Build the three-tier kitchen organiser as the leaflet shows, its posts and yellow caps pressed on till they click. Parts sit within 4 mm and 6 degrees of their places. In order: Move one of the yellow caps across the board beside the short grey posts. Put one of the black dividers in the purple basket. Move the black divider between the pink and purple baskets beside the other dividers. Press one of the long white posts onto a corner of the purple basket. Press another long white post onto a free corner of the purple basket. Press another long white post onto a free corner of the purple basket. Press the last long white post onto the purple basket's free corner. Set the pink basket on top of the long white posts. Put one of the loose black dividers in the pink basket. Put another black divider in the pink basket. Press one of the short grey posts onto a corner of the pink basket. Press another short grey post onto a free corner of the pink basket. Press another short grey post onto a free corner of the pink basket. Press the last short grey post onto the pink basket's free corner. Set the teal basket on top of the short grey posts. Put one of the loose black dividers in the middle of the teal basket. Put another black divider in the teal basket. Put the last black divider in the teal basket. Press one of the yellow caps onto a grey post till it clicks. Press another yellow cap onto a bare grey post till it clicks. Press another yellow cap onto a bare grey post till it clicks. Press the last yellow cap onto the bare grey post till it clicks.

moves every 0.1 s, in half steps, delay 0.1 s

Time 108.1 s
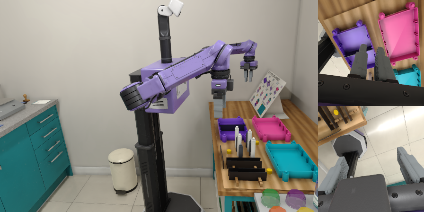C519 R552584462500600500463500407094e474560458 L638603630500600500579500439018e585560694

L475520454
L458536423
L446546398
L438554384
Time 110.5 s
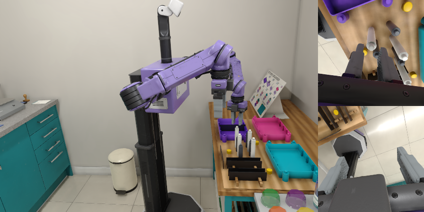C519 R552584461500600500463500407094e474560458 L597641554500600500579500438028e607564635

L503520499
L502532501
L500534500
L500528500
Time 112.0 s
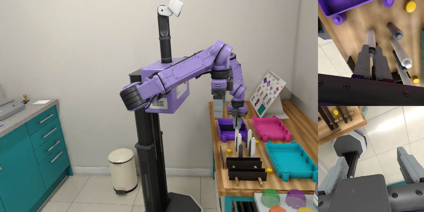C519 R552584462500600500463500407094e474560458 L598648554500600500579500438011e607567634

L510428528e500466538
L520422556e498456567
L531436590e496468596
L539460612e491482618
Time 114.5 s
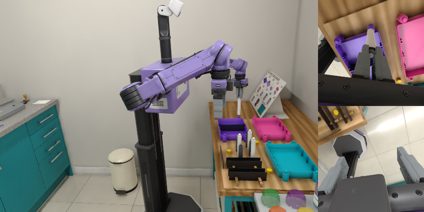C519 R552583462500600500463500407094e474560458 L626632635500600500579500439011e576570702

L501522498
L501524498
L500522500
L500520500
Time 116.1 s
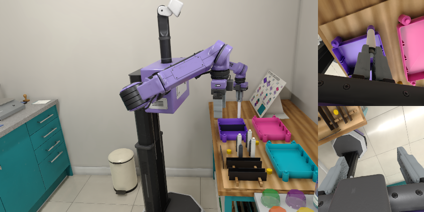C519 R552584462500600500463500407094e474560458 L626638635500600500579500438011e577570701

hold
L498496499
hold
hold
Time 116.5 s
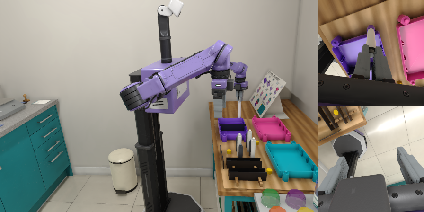C519 R552583461500600500463500407094e474560458 L626637635500600501579500439011e577570701

L500504500
L498506499500500500514
L498508499
hold
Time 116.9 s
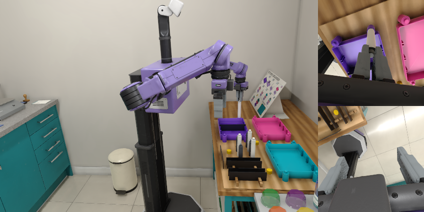C519 R552583462500600500463500407094e474560458 L626637635500600500579500438025e577570701

L500502500
L500496500500500500503
L500476496
L499458486
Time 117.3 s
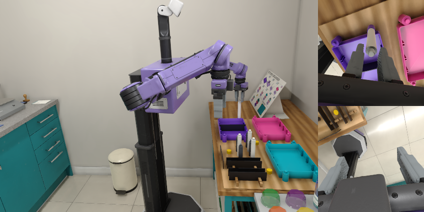C519 R552584462500600500463500407094e474560458 L626638635500600500579500439028e577570701

L492458448e529492479
L484474407e553482456
L477496374e577478430
L478506361e584472411
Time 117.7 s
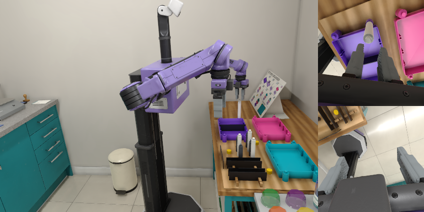C519 R552583462500600500463500407094e474560458 L625632626500600500579500438028e584567696

L477510358e582476403
L474512359e577482396
L474512359
L474512359
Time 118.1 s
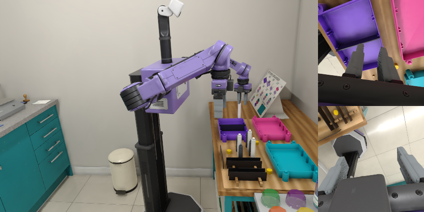C519 R552583461500600500463500407094e474560458 L621633603500600501579501438028e597564679

L477512358
L477512358e544496373
L475512357e535504369
L475512357
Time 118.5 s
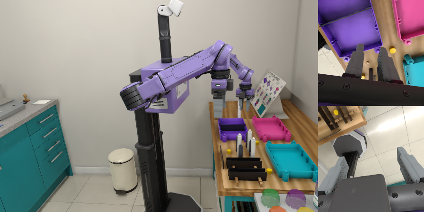C519 R552584461500600500463500407094e474560458 L617635580500600501579501438028e605562657

L477512358
L476512360e504508363
L477512362e495518367
L478512372
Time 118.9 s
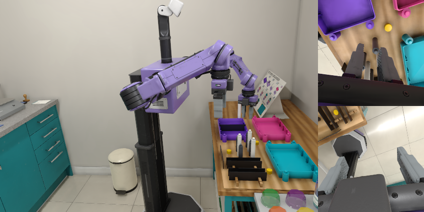C519 R552583462500600500463500407094e474560458 L613637557500600501579501438028e607563635

L484520403
L490526438
L497524471
hold
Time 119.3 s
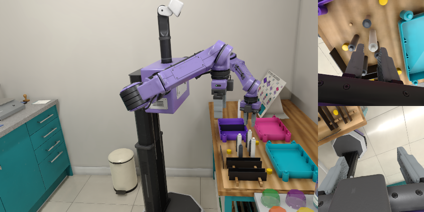C519 R552584461500600500463500407094e474560458 L610640541500600501579501438028e604566622

hold
hold
hold
hold
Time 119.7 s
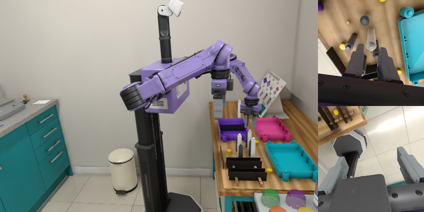C519 R552583462500600500463500407094e474560458 L610642541500600500579500439028e604567622

L501512498
L503526499498500499500
L502534501
L502532501
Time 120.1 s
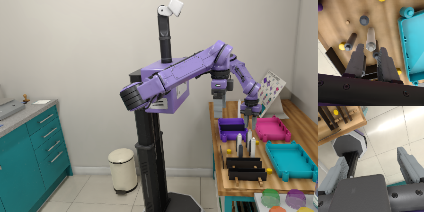C519 R552584462500600500463500407094e474560458 L611644540500600500579500438028e604568621

L500522500
hold
hold
L499500502500500500472
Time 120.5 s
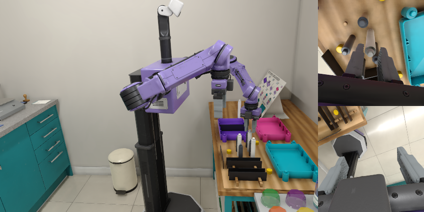C519 R552584461500600500463500407094e474560458 L611647540500600500579500438028e604569621

hold
hold
hold
hold
hold
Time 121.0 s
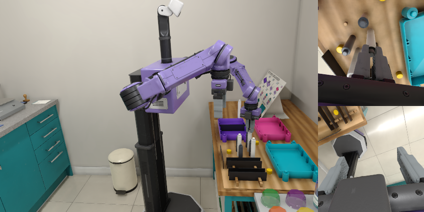C519 R552584462500600500463500407094e474560458 L610647540500600500579500438011e604569621

L500478500e502498505
L503456499
L508424489
L517406477
L531412455
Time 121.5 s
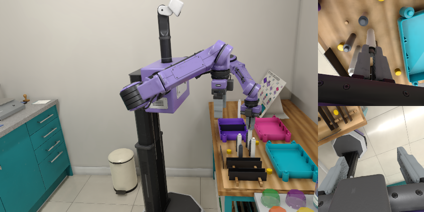C519 R552584462500600500463500407094e474559458 L611640540500600500579500439011e604565621

L543436441e477488442
L544468440
L538488450
L523498469
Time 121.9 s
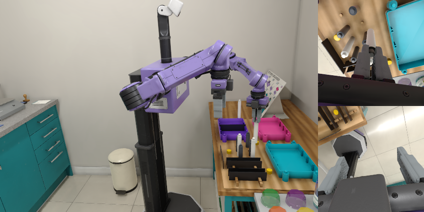C519 R552584462500600500463500407094e474560458 L617630532500600500579500438011e601564614

hold
hold
hold
hold
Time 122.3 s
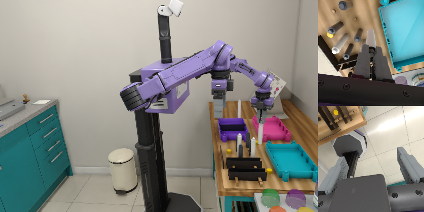C519 R552583462500600500463500407094e474560458 L620630528500600500579500438011e599565609

hold
B500500504
B500500515
B500500532
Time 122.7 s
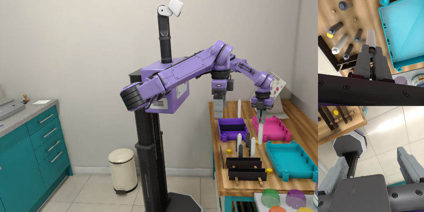C519 R553584462500600500465500406094e475560458 L620630530500600500580500439011e599565611

R503498504 L503500504 B500500550
R506498506 L503500506 B500500563
B500500572
R504500505 L502500505 B500500576
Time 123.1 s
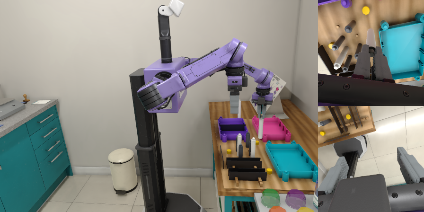C519 R574584473500600500480500402094e497559456 L629630550500600500588500453011e595565627

B500500575
L499500502500498500500 B500500569
L498500499 B500500558
B500500545
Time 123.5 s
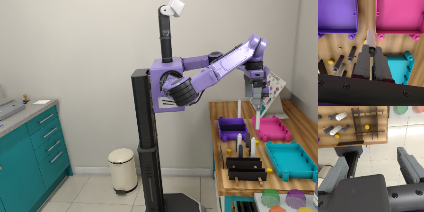C519 R595584491500600500499500400094e523559459 L634630577500600500596500471011e586565646

R497500496 L499498497500500500500 B500500528
R496500495 L497498496
R494500494 L498498495
R496500495
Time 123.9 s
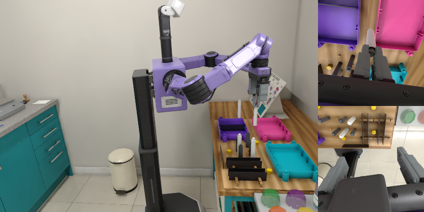C519 R600584495500600500504500400094e530560460 L634630584500600500597500476011e583565650

hold
hold
hold
L485500524
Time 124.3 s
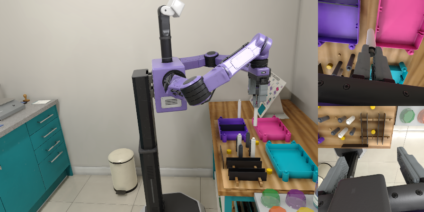C519 R599584495500600500504500400094e529560460 L635630583500600500597500476011e583565650

L468498546
L445496580
L429496602e482476629
L419496620e470476639
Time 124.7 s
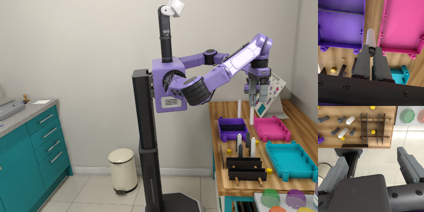C519 R599584495500600500504500400094e529560460 L628630593501600500597499476011e582561663

L414496624e459482639
L414496624e447484635
L414496622e438488628
L413498623e428496625
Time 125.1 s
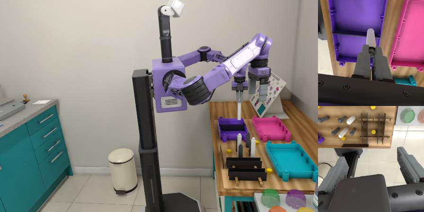C519 R599584495500600500504500400094e529560460 L614629613501600499597499476011e575558686

L413498623e417500619
L415496623e410508611
L422498615
L439510587
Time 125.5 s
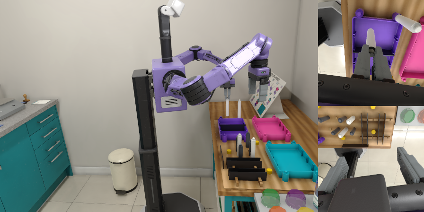C519 R599583495500600500504500400094e529560460 L601629633501600499597499476011e560559706

L461520556
L480520528
hold
hold
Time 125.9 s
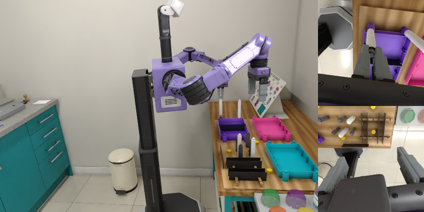C519 R599584495500600500504500400094e529560460 L596631640500600500597500476011e554561711

hold
hold
L500508500
L503516499
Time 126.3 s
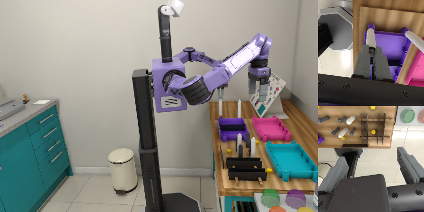C519 R599584495500600500504500400094e529560460 L596632640500600500597500476011e554561711

L504524500
L504524500
L500522500
L500520500
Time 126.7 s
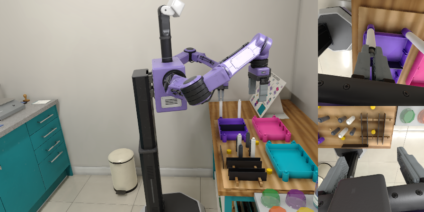C519 R599584495500600500504500400094e529560460 L596635640500600500597500476011e555562711

L498522499
L500524500
L500526500
L499530502
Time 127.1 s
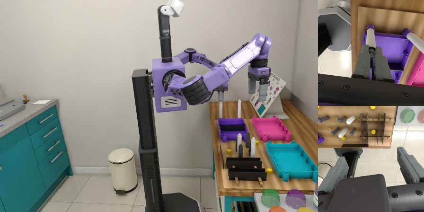C519 R599583495500600500504500400094e529560460 L596637640501600500597499476011e555563711

L501532503
L501528503
L501520503
L501510503e499512502
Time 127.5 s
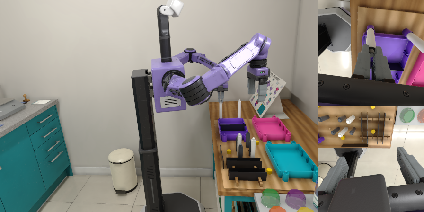C519 R598584495501600500504500400094e529560460 L596638640501600500597499476011e556563711

L501500503
L499492502
hold
L500490500
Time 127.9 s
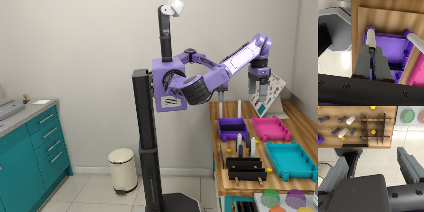C519 R599584495500600500504500400094e529559460 L596637640500600500597500476011e555564711

hold
hold
L500498500
hold
R499510511500498500460 L500502500
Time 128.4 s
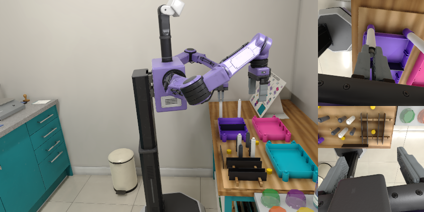C519 R599584495500600500504500400094e529559460 L596637640500600500597500476011e555563711

R494526528500494500460 L500506500
R490552556500488500460 L500508500500500500514
R486574581500484500474
R485590599500480500500 L500492500
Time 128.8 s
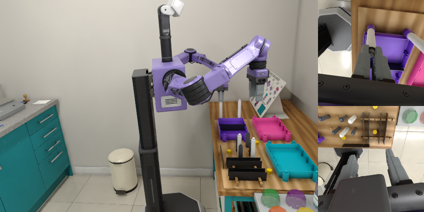C519 R599587499500600500506500400054e529560460 L596637640500600500597500476018e555564711

R485598608500478500500 L500468500
R483604607500478500500 L501434507
R484610601501480498500e541494513 L500402516
R485618590503482499500 L503384531
